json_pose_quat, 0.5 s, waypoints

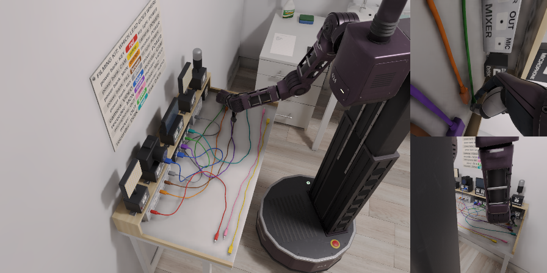R 379 -418 793, -43 -60 -68, 82 -57 -1, 0, tips 12 29 104, 15 47 106, 6 37 57, -8 34 51, -16 30 48. Base. Camera 717 762 2048, -12 -61 -78, -98 20 0
{"arm": {"position": [0.379, -0.418, 0.793], "rotation": [0.181, 0.811, 0.426, -0.358], "gripper": 0.000, "thumb": [0.012, 0.029, 0.104], "index": [0.015, 0.047, 0.106], "middle": [0.006, 0.037, 0.057], "ring": [-0.008, 0.034, 0.051], "little": [-0.016, 0.030, 0.048]}, "base": [0.000, 0.000, 0.000]}

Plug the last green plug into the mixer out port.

{"arm": {"position": [0.392, -0.402, 0.832], "rotation": [0.226, 0.746, 0.534, -0.327], "thumb": [0.014, 0.042, 0.100], "index": [0.016, 0.034, 0.101], "little": [-0.016, 0.031, 0.048]}}
